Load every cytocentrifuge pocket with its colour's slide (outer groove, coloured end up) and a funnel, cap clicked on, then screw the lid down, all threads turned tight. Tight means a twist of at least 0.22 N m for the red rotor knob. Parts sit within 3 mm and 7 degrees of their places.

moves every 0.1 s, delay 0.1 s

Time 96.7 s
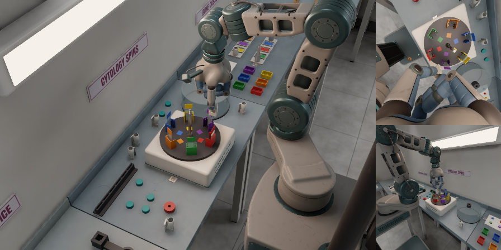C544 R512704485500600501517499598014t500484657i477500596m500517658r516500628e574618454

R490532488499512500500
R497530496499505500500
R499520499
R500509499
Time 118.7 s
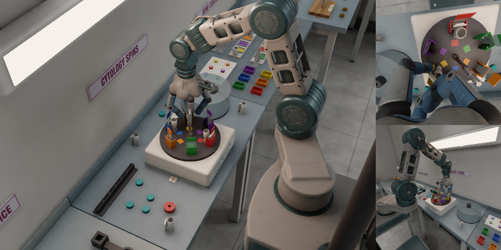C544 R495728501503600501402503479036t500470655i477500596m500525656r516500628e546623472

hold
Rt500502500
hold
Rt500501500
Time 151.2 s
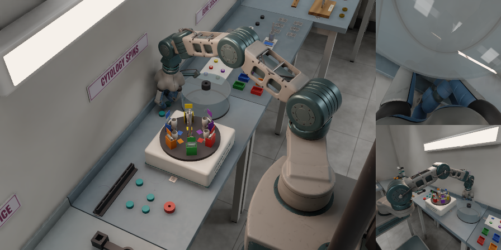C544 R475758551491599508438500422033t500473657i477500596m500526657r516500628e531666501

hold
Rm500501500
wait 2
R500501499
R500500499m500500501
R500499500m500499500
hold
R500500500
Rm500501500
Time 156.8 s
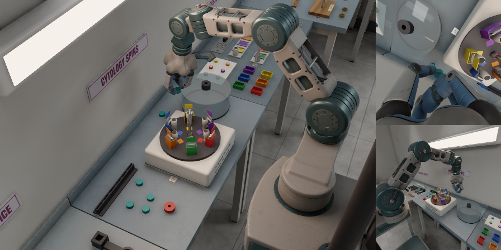C544 R486721526490599509432500426021t500481658i477500596m500521658r516500628e550638481

R504487440499504499500
R493503446499504499500
R484513455499503499500
R484516471499502499500
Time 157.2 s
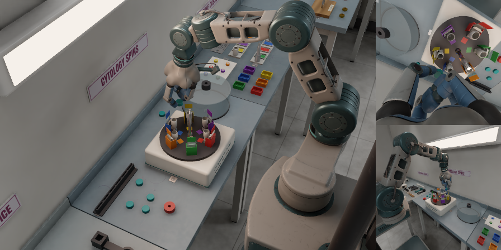C544 R488714501491599510428500430021t500481658i477500596m500521658r516500628e557629468

R489513486
R496508496
R499503499
hold
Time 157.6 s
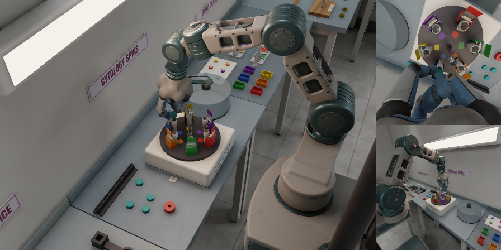C544 R483720493492599509427501432021t500481658i477500596m500521659r516500628e553630466

R500500500
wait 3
R500504500
R500509500e500506499
R500513500499500501500
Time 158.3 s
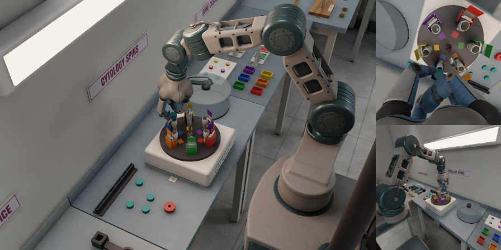C544 R483721493492599509427500432021t500481658i477500596m500521659r516500628e553630466

R500513500
R500510500500500500500
R500506500
hold
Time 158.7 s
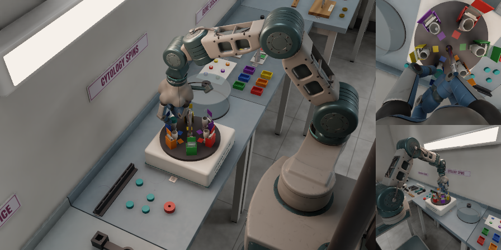C544 R483725493492599509427500432021t500481658i477500596m500521659r516500628e552633466

R500501500
hold
hold
Rt500499500m500501500
hold
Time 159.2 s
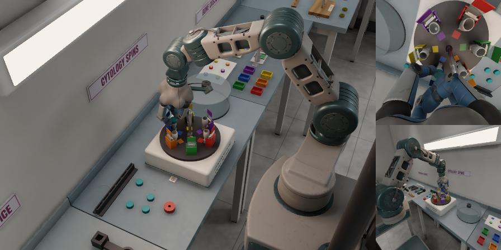C544 R483726493492599509427500432021t500481658i477500596m500521658r516500628e552633466

Rt500499500
Rt500499500m500501500
Rt500499500m500501500
Rt500499500
Rt500499500m500501500
Rt500499500m500501500
Rt500499500m500501500
Rt500499500m500501500
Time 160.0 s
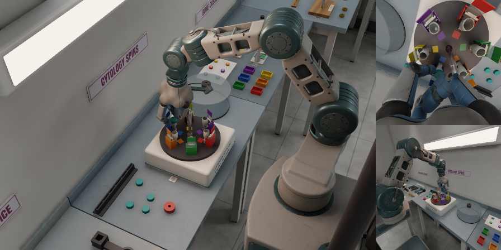C544 R483726493492599509427500432027t500478658i477500596m500524659r516500628e552633466

Rt500499500m500501500
Rt500499500m500501500
R500499500t500494499i499500502m500504499r503500497
R500494500
R500490500499500499500
R499491500495500495500
R498494501491500492500
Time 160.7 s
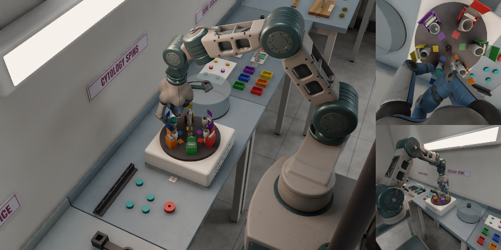C544 R483724493492599509427500432036t500473657i477500596m500527658r516500628e552632466

R498498502493500494500
hold
hold
hold
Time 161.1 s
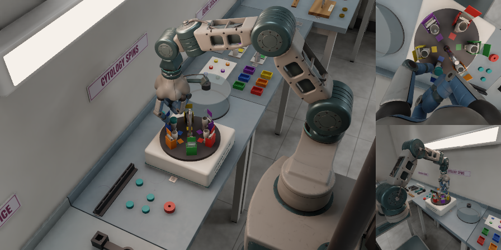C544 R483722493500600500427500432037t500472657i477500596m500528658r516500628e548634470

R500500500t500510500m500491501
Rt500515501
Rt500516500m500491501
Rt500514498m500488498
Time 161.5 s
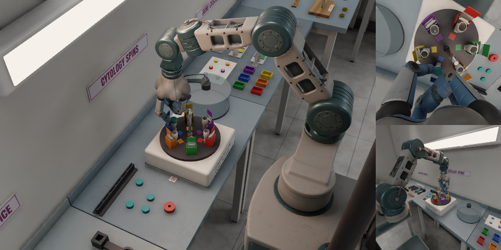C544 R483722493500600500427500432029t500477658i477500596m500525658r516500628e548634470

Rm500487497
Rm500488496
hold
hold
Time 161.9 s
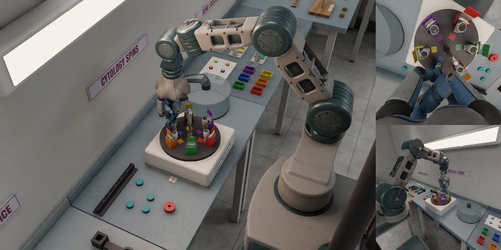C544 R483722493500600500427500432000t500493656i477500596m500510657r516500628e548634470

hold
R500506500500499499500
R500512500t500501499
R500515500
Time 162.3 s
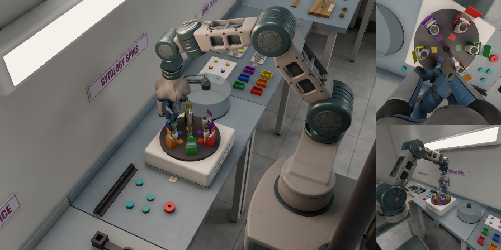C544 R483724493500600500427500431000t500493656i477500596m500509656r516500628e547634470

R500517500m500494498
R499517500t500502499m500492497
R499516501t500503499m500489496
R499509501t500505499m500487495
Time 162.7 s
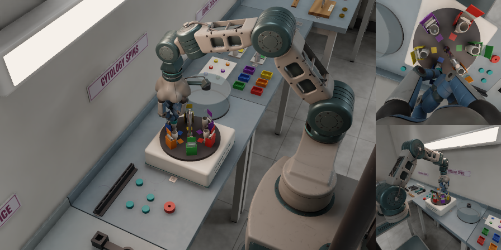C544 R483724493499600500427500431000t500492656i477500596m500508655r516500628e547634470

R500500500t500506500m500487494
R500488500t500504500m500493497
R500478500t500502499m500497497
R500477500m500498498
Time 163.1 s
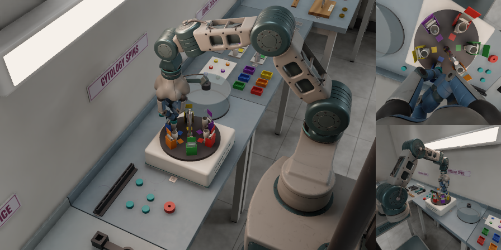C544 R483721493500600500428500431000t500492658i477500596m500507657r516500628e547634470

R500485500t500501498
R500493500m500497498
R500497500
hold
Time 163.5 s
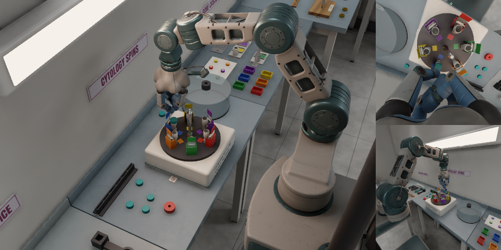C544 R483715493500600500427500431000t500492657i477500596m500508656r516500628e549632470

hold
hold
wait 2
R497493498500501500500t500482501i533500554m500518501r463500526
R493486495500503500500t500481501i548500560m500519501r461500527
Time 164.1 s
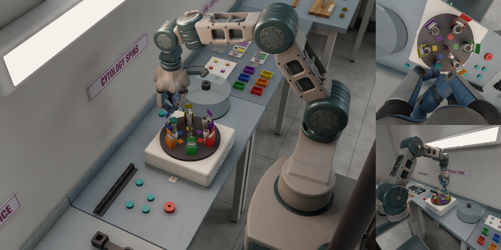C544 R483715493500600500427500431000t500491657i477500597m500508656r515500629e549632470

R483483488500507500500r465500521e490502497
R475486480500510500500i534500528r487500506e484506495
R470498473500513500500i517500509
R469513468500514500500
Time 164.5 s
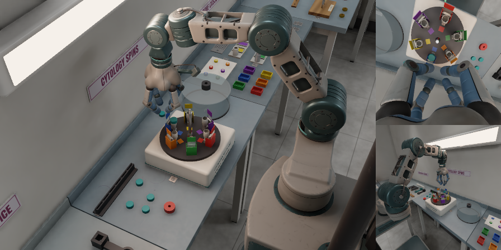C544 R475709487500600500420500440034t500473657i521500654m500526657r475500656e545632469

R469534464500515500500
R472550462500515500500
R476559460500515500500
R478561460500515501500e472527485
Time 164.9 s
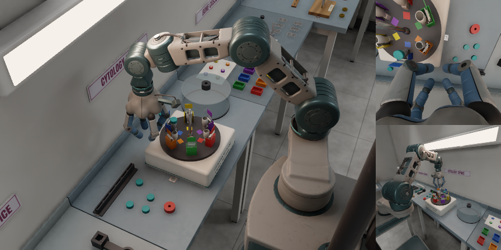C544 R463724472501600500409501459035t500473658i526500657m500527657r474500657e533638465

R482561463500513501500
R486556469500511501500
R492541479500507501500
R496523489
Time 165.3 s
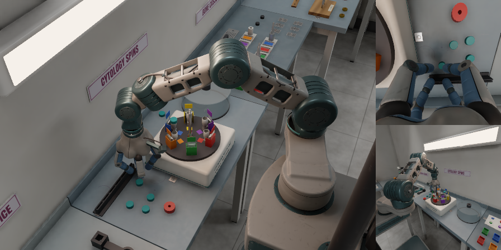C544 R456749457501600500403501476035t500473658i527500657m500527657r474500657e520649458

R500509497499501501500
hold
hold
R500500500
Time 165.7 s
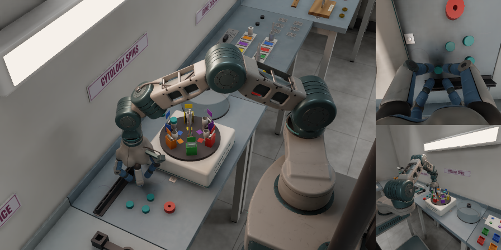C544 R455752455500600500402500478035t500473658i527500657m500527657r474500657e518652457

hold
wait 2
R500504500
R500509500501499500500
R500512499
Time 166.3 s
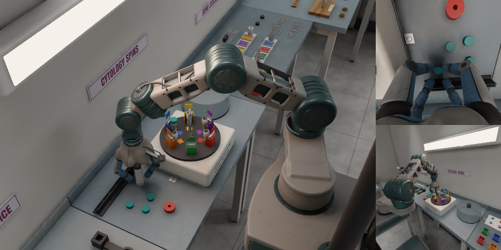C544 R455753455500600500403500478035t500473658i527500657m500527657r474500657e518652457

R500512499
R501510500
R501507501
R500503500
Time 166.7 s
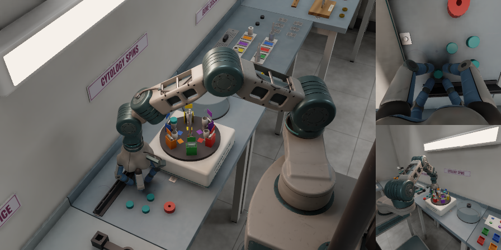C544 R456758455500600500403501477035t500473658i527500657m500527657r474500657e516654457

hold
R500501500
hold
Ri501500500
hold
Rt500505500i496500500m500496500r505500500
hold
Rt500505500i496500500m500496500
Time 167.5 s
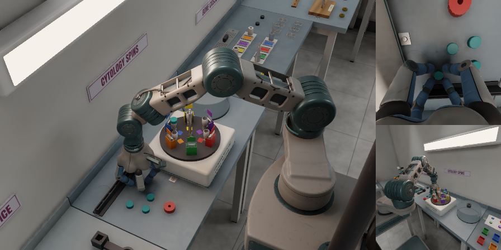C544 R456759455500600500403500477031t500475658i525500657m500525657r476500657e516655457

Rt500505500i495500500m500495500r505500500
Rt500505500i495500500r505500500
Rt500505500i495500500m500496500r505500500
Rt500501500i499500500m500499500r501500500
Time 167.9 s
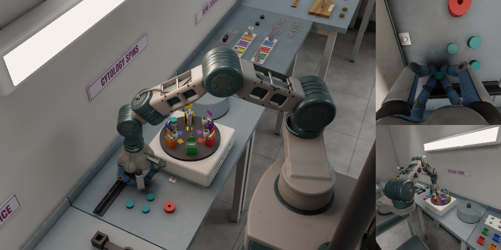C544 R456759455500600500403500477021t500481658i521500658m500521658r481500658e516655457

Rt500503498i495500497m500495497r505500497
Ri494500497m500494497r506500497
R500500500r505500497
R500497500i495500498
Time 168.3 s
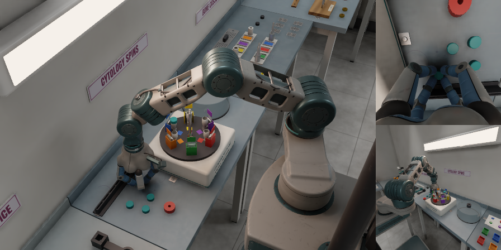C544 R456759455500600500403500477019t500482657i520500657m500520657r481500657e516655457

R500494500m500496498
R500492500
R500494500
hold
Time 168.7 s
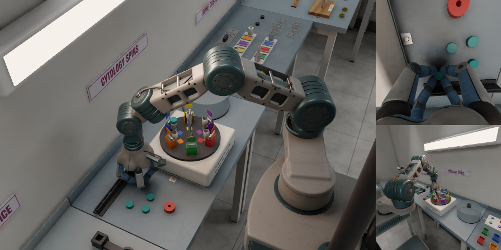C544 R456756455500600500403500477019t500482657i520500657m500520657r481500657e517653457

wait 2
Rt500497501i497500499m500501500r503500499
hold
Rm500501500
Rm500501500
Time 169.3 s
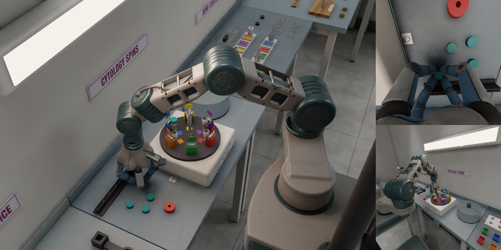C544 R456756455500600500403500477023t500479658i520500657m500521657r481500657e517653457

Rt500501500m500501500
Ri498500499m500501500r502500499
Rm500501500
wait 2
R500494500m500509499
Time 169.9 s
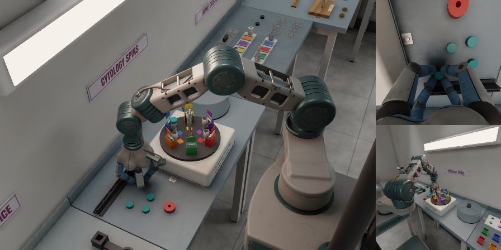C544 R456756455500600500403500477024t500480658i520500657m500523657r481500657e517653457

R500485500
R504468504m500510499
R509453508m500513500e522478503
R519443515m500514501
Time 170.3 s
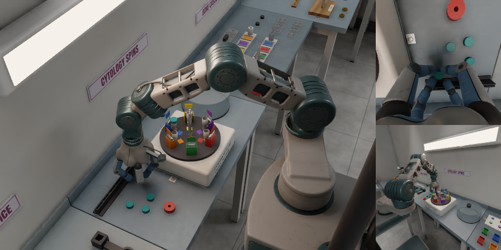C544 R456749456500600501403500477032t500480658i520500657m500531656r481500657e519649457

R528440521500501500500
R533441524
R536446524
R538461523
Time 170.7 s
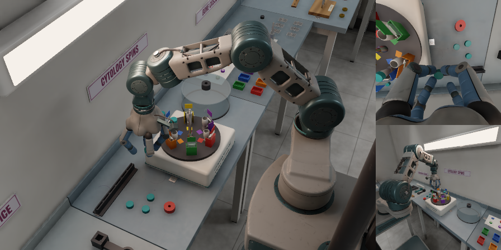C544 R466725464499600501403499478045t500480658i520500657m500544657r481500657e535636460

R537478522
R531496523e525495504
R523509523499501499500
R512516518
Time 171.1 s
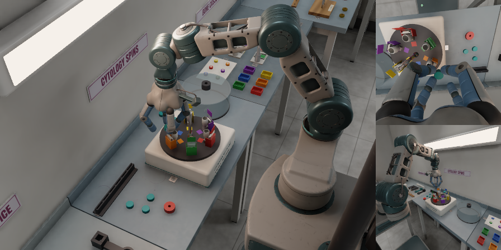C544 R480714472499600501403499478045t500480658i520500657m500544657r481500657e550629462

R502515511
R498510504
hold
R500501500
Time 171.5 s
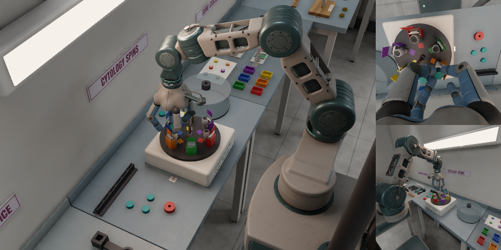C544 R484720479500600499402500479045t500480658i520500657m500544657r481500657e550630464

hold
hold
hold
hold
R501504500
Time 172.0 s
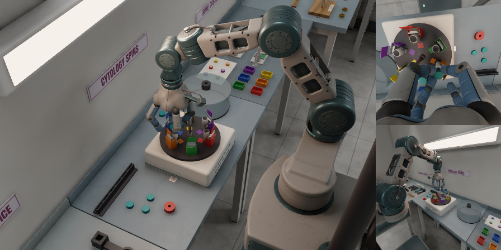C544 R484720479500600500402500479045t500480658i520500657m500544657r481500657e550630464

R501509500501499500500
R501512500
R500513500
R500510500
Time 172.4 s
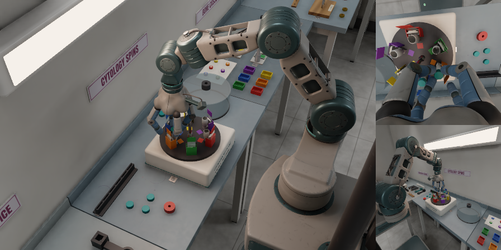C544 R484723479500600501403500478045t500480658i520500657m500544657r481500657e549631464

R500506500
R500503500
hold
hold
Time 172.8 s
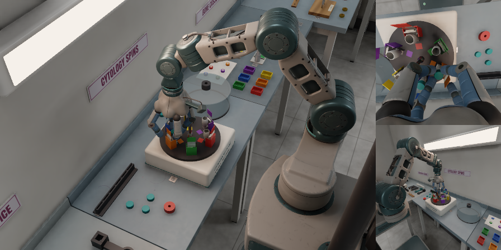C544 R484726479500600501403500478045t500480658i520500657m500544657r481500657e548632464

hold
Rt500494500i510500500r490500500
Ri509500499r491500499
Ri509500499r491500499
Ri503500500r497500500
Ri499500501r500500501
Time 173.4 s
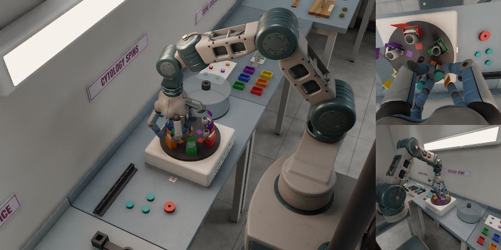C544 R484726479500600501403500478051t500474658i529500656m500544657r472500656e548632464

Ri497500501r502500501
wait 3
R500494500
R500490500
R500490499
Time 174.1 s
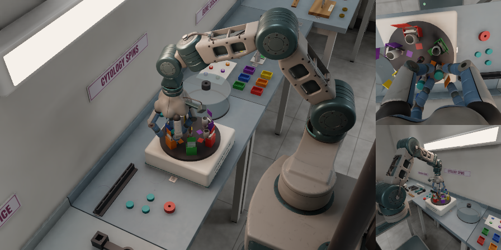C544 R484726479500600501403500478051t500474658i526500657m500544657r474500657e549632464

R500493499499500500500
R500496499
hold
hold
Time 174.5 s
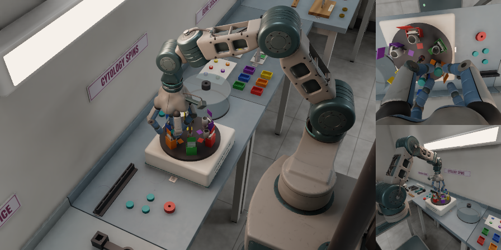C544 R484722478500600500403500478051t500474658i526500657m500544657r474500657e550631464

hold
Ri491500501r509500501
hold
Ri491500501r509500501
Ri488500498r512500498
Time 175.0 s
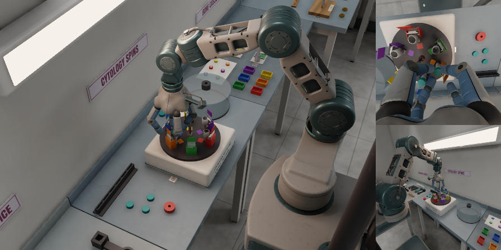C544 R484722478500600500403500478051t500474658i519500658m500544657r481500658e550631464

Ri487500496r513500496
hold
hold
Rr503500499
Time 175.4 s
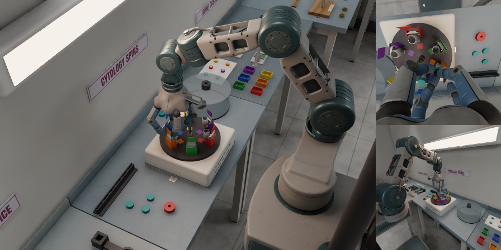C544 R484722478500600500403500478051t500474658i508500656m500544657r492500656e550631464

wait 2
R499506501500501500500
R499512501
R499515501
R500517500i497500499r503500499
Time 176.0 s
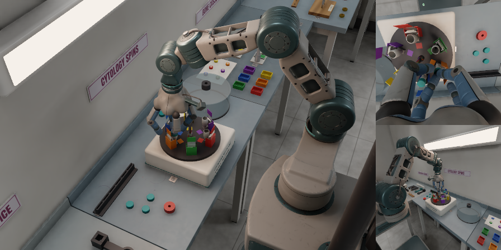C544 R484724479500600500402500479051t500474658i508500655m500545657r493500655e549631464

R501517500
R501515500500500499500i495500500r504500500
R501509500i494500500r505500500
R501500500i491500499r506500500
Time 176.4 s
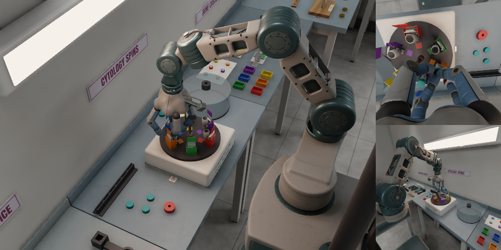C544 R484724479499600500402499479051t500474658i507500655m500545657r493500655e549631464

R500489500i494500499r505500499
R500479500i497500498r503500498e506497498
R500477500i498500497r503500497
R501484500
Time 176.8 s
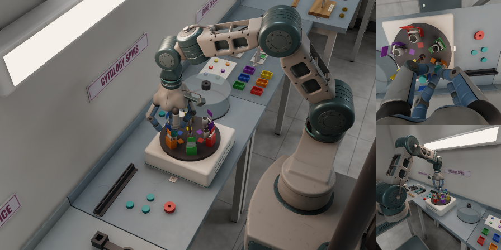C544 R484718479500600500402500479051t500474658i507500657m500545657r492500657e550630464

R500492500
hold
R500499500
hold
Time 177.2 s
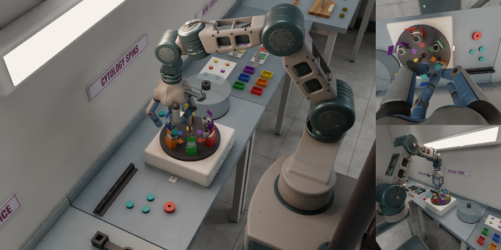C544 R484715479500600500402500479051t500474658i508500656m500545657r492500656e551629464

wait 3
R499495498t500499499i519500501m500482500r481500501
R497489494500499500500
R492488484500497500500t500499500
R487493475500496500500m500494500
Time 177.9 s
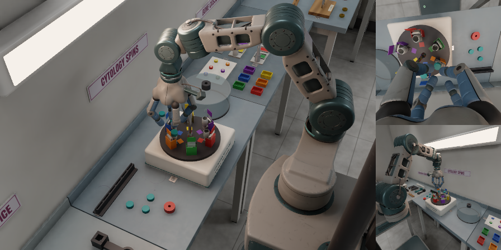C544 R483713478500600500402500478040t500473657i520500657m500533658r480500657e551628463

R484506468500496500500
R482519465500495500500
R482536464500495500500
R481549464500495500500e473519488
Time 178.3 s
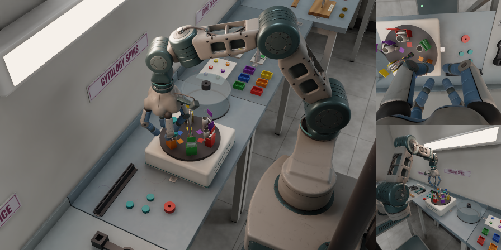C544 R477715465500600500404500472035t500473658i527500657m500527657r473500657e546629460

R482556463500495500500e470525486
R482556464500495500500e470528485
R484554467500495501500
R486549471500496501500
